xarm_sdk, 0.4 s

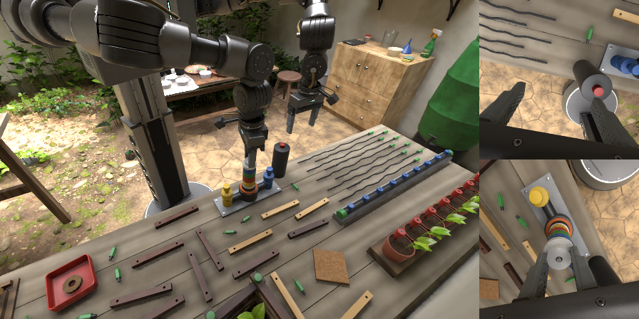R 530 36 180, 0 0 -100, -86 52 0, 30. L 550 274 201, 0 0 -100, -28 -96 0, 90. Camera 864 -337 627, -53 52 -67, 70 71 0
right.set_servo_cartesian([530.4, 36.3, 179.8, 179.9, 0.2, -121.1])
right.set_gripper_position(232)
left.set_servo_cartesian([550.0, 274.2, 201.0, 179.9, -0.1, -16.2])
left.set_gripper_position(693)

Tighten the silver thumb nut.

right.set_servo_cartesian([530.1, 35.6, 179.6, 180.1, 0.0, -151.5])
right.set_gripper_position(176)
left.set_servo_cartesian([550.0, 273.6, 200.4, 180.0, 0.0, -16.4])
